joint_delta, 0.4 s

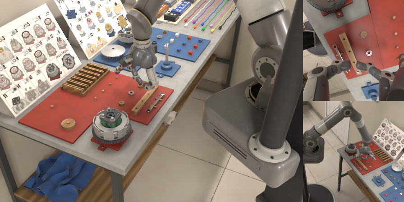R joints -5 39 7 112 -18 35 4, 553 90 84, 0 0 -100, 100 9 0, 11, tips 0 -18 158, 30 124 157, 0 16 160, -30 124 157. Torso joints 872. Base. Camera -366 689 862, 65 -45 -61, -57 -82 1

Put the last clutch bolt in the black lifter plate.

R647547595463362519086499t500500500i500499501m500500500r500500500 B500500500
